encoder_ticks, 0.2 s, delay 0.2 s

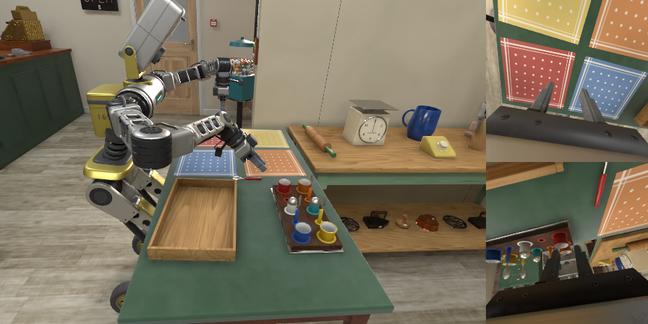R joints 95 66 -99 128 -133 68 -106, 489 -247 112, 70 -2 -72, 3 100 0, 28. L joints 97 48 -77 119 104 -104 73, 360 170 173, 0 0 -100, 0 -100 0, 50. Torso joints 283. Base. Camera 335 -1041 543, 10 88 -46, 100 -8 4
3131,2797,919,3499,532,2822,839,28,3155,2598,1174,3404,3227,868,2877,50,283,0,0,2048

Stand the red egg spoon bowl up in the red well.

3090,2646,916,3542,485,2948,1008,31,3153,2598,1173,3405,3225,870,2877,50,284,0,0,2048
